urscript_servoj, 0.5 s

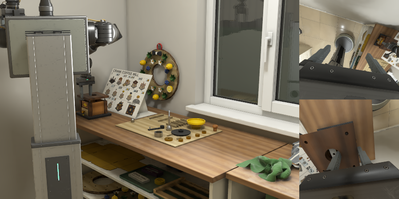R joints 88 22 -118 78 -62 4 124, 579 -224 142, 0 0 -100, -39 92 1, 50. L joints 147 24 -109 118 -70 48 -149, 399 164 563, 0 0 -100, 47 -88 0, 110. Torso joints 876. Base. Camera -1807 42 666, 94 -27 -23, -28 -96 -1
servoj([1.5366, 0.3757, -2.0514, 1.3527, -1.0792, 0.0758, 2.1691]) # right
rq_move(138) # right
servoj([2.5576, 0.4229, -1.9044, 2.0550, -1.2289, 0.8369, -2.6028]) # left
rq_move(0) # left
set_torso([0.876])
set_base([0.000, 0.000, 0.0000])

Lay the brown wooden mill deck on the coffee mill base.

servoj([1.5266, 0.3720, -2.0538, 1.3433, -1.0735, 0.0691, 2.1645]) # right
rq_move(161) # right
set_base([0.000, 0.000, 0.0001])
